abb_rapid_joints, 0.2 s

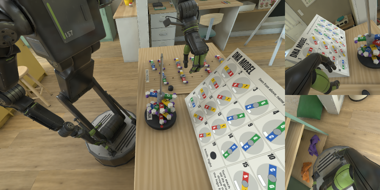R joints -34 18 -16 75 69 -20 39, 121 -144 545, 10 87 -48, 43 -47 -77, 96, tips 15 -12 123, 21 106 124, 4 106 125, -13 107 122, -28 104 102. L joints 103 52 -118 102 85 -32 21, 521 176 968, -3 -9 -100, -83 56 -3, 30, tips 15 -25 125, 24 -69 126, 6 -69 125, -10 -40 66, -22 -39 60. Torso joints 461. Base. Camera 620 -331 1307, -41 57 -71, 85 52 -8
T_ROB_R: MoveAbsJ [-34.2,17.6,-15.9,75.2,68.7,-20.0,39.1], vmax, fine, tool0;
T_ROB_R: g_MoveTo 96.0;
T_ROB_R: Set_thumb [15.0,-12.1,123.1];
T_ROB_R: Set_index [21.1,105.7,124.2];
T_ROB_R: Set_middle [4.0,106.3,125.3];
T_ROB_R: Set_ring [-12.5,106.7,121.6];
T_ROB_R: Set_little [-28.1,104.4,102.2];
T_ROB_L: MoveAbsJ [102.5,51.6,-118.4,102.2,85.4,-31.7,21.2], vmax, fine, tool0;
T_ROB_L: g_MoveTo 29.6;
T_ROB_L: Set_thumb [15.2,-24.7,124.8];
T_ROB_L: Set_index [23.9,-69.3,125.6];
T_ROB_L: Set_middle [6.2,-69.3,125.0];
T_ROB_L: Set_ring [-10.1,-40.4,66.1];
T_ROB_L: Set_little [-21.6,-39.4,59.5];
Set_torso [460.6];
Set_base [0.0,0.0,0.0];

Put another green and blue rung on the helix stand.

T_ROB_R: MoveAbsJ [-34.3,17.6,-15.8,75.4,68.5,-20.0,39.3], vmax, fine, tool0;
T_ROB_L: MoveAbsJ [103.2,57.9,-120.7,105.2,75.9,-32.7,32.8], vmax, fine, tool0;
T_ROB_L: Set_thumb [15.4,-25.0,124.3];
T_ROB_L: Set_index [23.8,-69.4,125.6];
T_ROB_L: Set_middle [6.2,-69.4,125.4];
T_ROB_L: Set_ring [-10.3,-40.7,65.2];
T_ROB_L: Set_little [-20.9,-39.4,59.1];
Set_base [0.0,-0.2,0.0];
